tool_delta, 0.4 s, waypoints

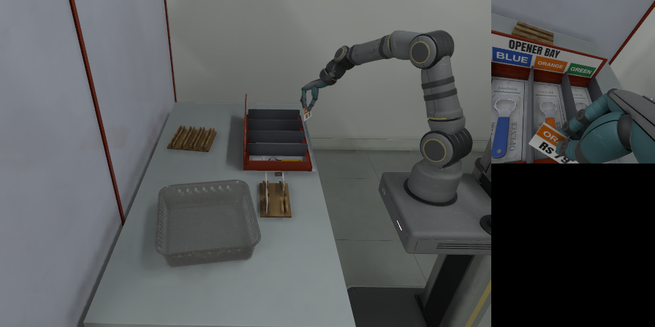R 227 592 1253, -11 95 -29, -78 10 62, 0, tips 13 33 104, 21 43 106, 5 45 105. Base. Camera 731, 0 55 83, 100 0 0

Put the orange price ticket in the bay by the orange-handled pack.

R476511510504499449500t502508497i499496499m500496498
